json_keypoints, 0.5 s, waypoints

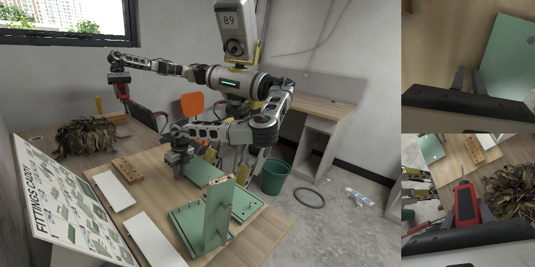R 403 -444 243, 15 53 -84, 96 -29 -1, 42. L 431 34 25, 0 0 -100, -100 6 0, 19. Base. Camera 869 530 533, -67 -60 -43, -69 72 6
{"right": {"points": [384.8, -507.7, 343.0, 373.2, -435.3, 243.1, 432.4, -453.2, 242.4]}, "left": {"points": [430.8, 34.1, 145.2, 411.9, 34.8, 25.1, 450.9, 32.5, 25.3]}, "base": [0.0, 0.0, 0.000]}

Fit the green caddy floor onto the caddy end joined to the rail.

{"right": {"points": [384.2, -507.8, 344.2, 377.4, -436.7, 244.3, 427.1, -451.8, 243.7]}, "left": {"points": [384.9, 37.1, 145.4, 364.9, 38.0, 25.4, 404.6, 35.6, 25.4]}, "base": [-0.1, -0.1, 0.000]}
